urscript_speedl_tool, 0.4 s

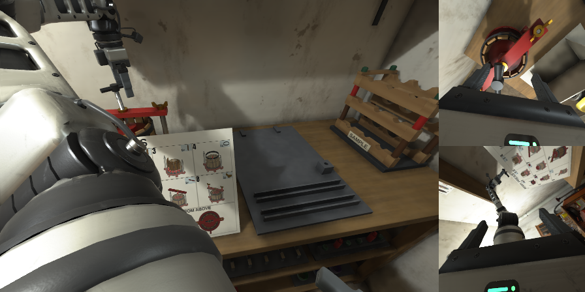R 76 251 34, -73 -11 68, -41 86 -30, 110. L -301 213 572, -1 100 0, 62 1 -79, 88. Base. Head 57 38. Camera 524, 0 61 79, 100 0 0

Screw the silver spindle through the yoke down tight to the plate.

speedl(in_tool([0.000, 0.000, 0.000, 0.00, 0.00, 0.00]), a=5) # right
rq_move(0) # right
speedl(in_tool([-0.041, -0.049, 0.001, 0.00, 0.00, 0.00]), a=5) # left
rq_move(51) # left
set_base([0.000, 0.000, 0.000])
set_head([0.00, 0.00])
